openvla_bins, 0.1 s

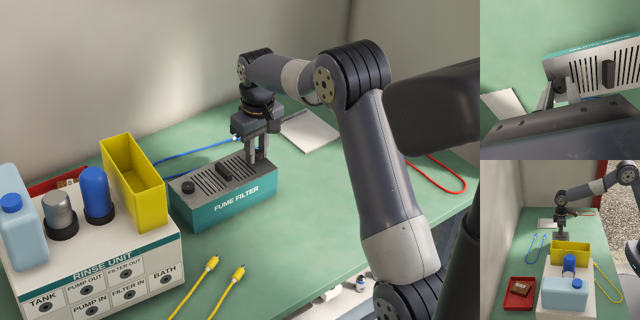R 36 -12 1454, 0 76 65, -78 41 -47, 25. Base. Camera 1037, 0 -76 -65

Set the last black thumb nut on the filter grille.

128 128 128 128 128 128 0 128 128 128
